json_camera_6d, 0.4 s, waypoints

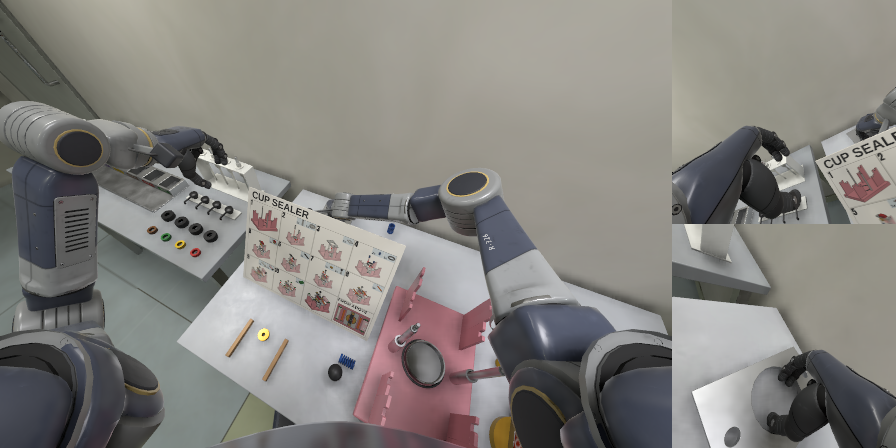R -9 -6 835, 0 61 79, -18 -78 60, 45, tips 15 16 124, 24 77 125, 6 77 125, -10 40 66, -21 39 60. L -270 -116 491, 7 40 92, -25 90 -37, 49, tips 15 -15 124, 23 -79 125, 7 -79 125, -10 -40 66, -21 -39 60. Base. Head 0 52. Camera 1410, 0 -61 -79
{"right": {"position": [-0.009, -0.006, 0.835], "rotation": [-0.984, 0.144, -0.108, -0.180, -0.778, 0.602], "gripper": 0.045, "thumb": [0.015, 0.016, 0.124], "index": [0.024, 0.077, 0.125], "middle": [0.006, 0.077, 0.125], "ring": [-0.010, 0.040, 0.066], "little": [-0.021, 0.039, 0.060]}, "left": {"position": [-0.270, -0.116, 0.491], "rotation": [0.966, 0.202, -0.158, -0.248, 0.895, -0.370], "gripper": 0.049, "thumb": [0.015, -0.015, 0.124], "index": [0.023, -0.079, 0.125], "middle": [0.007, -0.079, 0.125], "ring": [-0.010, -0.040, 0.066], "little": [-0.021, -0.039, 0.060]}, "base": [0.000, 0.000, 0.000], "head": [0.000, 0.908]}

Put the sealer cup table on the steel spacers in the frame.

{"right": {"position": [-0.009, -0.003, 0.837], "rotation": [-0.983, 0.146, -0.108, -0.182, -0.774, 0.607], "gripper": 0.078, "thumb": [0.015, 0.001, 0.123], "index": [0.024, 0.094, 0.124], "middle": [0.007, 0.094, 0.124], "ring": [-0.010, 0.040, 0.066], "little": [-0.021, 0.039, 0.059]}, "left": {"position": [-0.270, -0.116, 0.491], "rotation": [0.966, 0.203, -0.158, -0.248, 0.895, -0.371], "gripper": 0.049, "thumb": [0.015, -0.015, 0.124], "index": [0.023, -0.079, 0.125], "middle": [0.007, -0.079, 0.125], "ring": [-0.010, -0.040, 0.066], "little": [-0.021, -0.039, 0.060]}, "base": [0.000, 0.000, 0.000], "head": [-0.003, 0.906]}
